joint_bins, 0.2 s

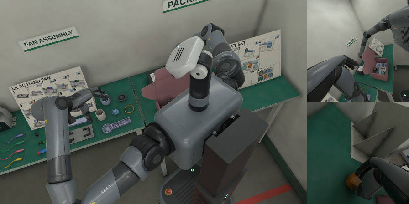R joints 73 52 -122 68 113 -78 159, 465 -436 790, -14 16 -98, -80 -60 1, 25, tips 17 26 123, 25 66 125, 6 67 124, -13 42 57. L joints -22 85 51 129 142 -76 -26, 362 245 1230, -9 -28 -96, -38 90 -23, 96, tips 17 13 122, 29 -106 123, 6 -107 125, -18 -107 121. Torso joints 724. Base. Camera -245 351 2004, 50 -30 -81, -63 -77 -10

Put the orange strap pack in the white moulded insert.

141 142 127 148 126 123 133 26 128 128 128 128 128 128 128 128 128 128 128 128 128 127 129 129 128 127 128 255 128 128 128 128 128 128 128 128 128 128 128 128 128 128 128 128
